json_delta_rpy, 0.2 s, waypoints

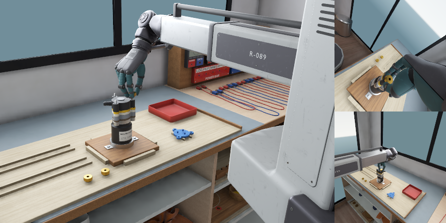R 619 288 206, 0 -1 -100, -56 83 -1, 17, tips 15 31 122, 24 62 123, 6 64 123, -8 29 64, -17 31 56. Base. Camera -399 533 572, 87 -31 -38, -32 -95 3

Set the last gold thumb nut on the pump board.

{"arm": {"position": {"x": -1.5, "y": 0.7, "z": 14.2}, "rotation": {"roll": 0.1, "pitch": -0.3, "yaw": -31.2}, "grip": 0.03, "thumb": {"thumb_x": 1.9, "thumb_y": 13.3, "thumb_z": -4.9}, "index": {"index_x": -1.5, "index_y": -7.6, "index_z": -1.9}, "middle": {"middle_x": -0.1, "middle_y": -6.7, "middle_z": -3.1}, "ring": {"ring_x": -0.2, "ring_y": 0.1, "ring_z": -0.7}, "little": {"little_x": 0.7, "little_y": -0.3, "little_z": 1.5}}, "base": {"forward": 0.0, "left": -0.3, "turn_left": -0.1}}
